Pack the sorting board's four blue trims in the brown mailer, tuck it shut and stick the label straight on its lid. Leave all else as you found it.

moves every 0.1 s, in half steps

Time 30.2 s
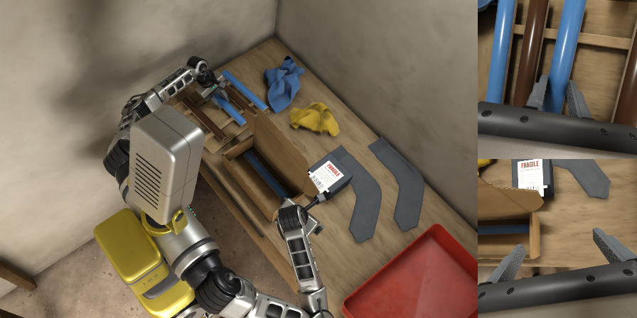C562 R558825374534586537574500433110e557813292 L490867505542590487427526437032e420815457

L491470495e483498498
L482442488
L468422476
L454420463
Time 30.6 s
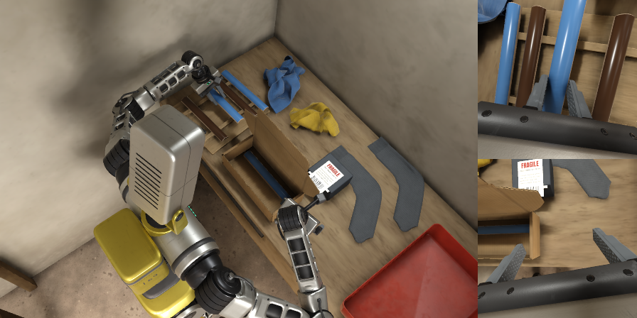C562 R558825374534586537574500433110e557813292 L486857502542590488427526436032e412813458

L445432447498500499500
L448450428
L485470410496502503500e444486485
L527486401494504503500
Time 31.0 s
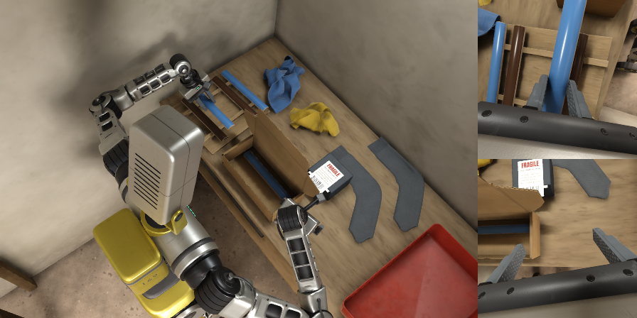C562 R557825373534586537574500433110e557813292 L479845485541590487427525437032e396807455

L553498399493504505500
L558500402494502503500
L560500403494502503500
L560500403494504503500
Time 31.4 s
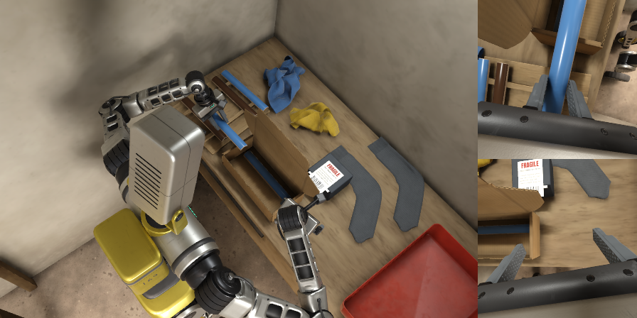C562 R558825374534586537574500433110e557813292 L490846467539591483425520437032e402812455

L560500403495504504500
L559500405495502504500e567540491
L559500405494502503500
L560500403494502503500
